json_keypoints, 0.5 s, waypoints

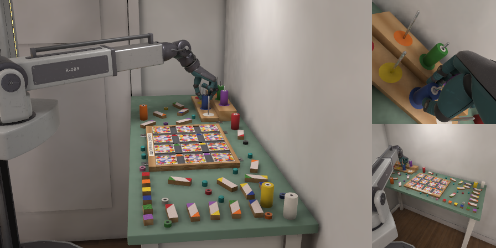R 612 521 71, 0 -1 -100, 91 41 0, 23, tips 15 27 122, 24 65 123, 6 66 123, -8 29 64, -17 31 57. Base. Camera 814 -1173 557, -16 93 -34, 99 17 0
{"arm": {"points": [611.4, 521.6, 190.6, 591.7, 511.9, 70.7, 631.3, 529.5, 70.6], "thumb": [14.8, 27.2, 121.6], "index": [23.8, 64.9, 123.1], "middle": [6.1, 66.1, 122.7], "ring": [-7.7, 29.1, 64.2], "little": [-16.9, 31.2, 56.8]}, "base": [0.0, 0.0, 0.000]}

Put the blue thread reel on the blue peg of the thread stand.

{"arm": {"points": [611.3, 521.7, 190.1, 589.4, 510.8, 70.2, 633.6, 530.5, 70.1], "thumb": [14.9, 25.0, 121.8], "index": [24.1, 69.1, 123.4], "middle": [6.0, 69.3, 123.1], "ring": [-7.2, 29.0, 64.3], "little": [-16.9, 31.1, 56.5]}, "base": [-0.1, 0.0, 0.000]}
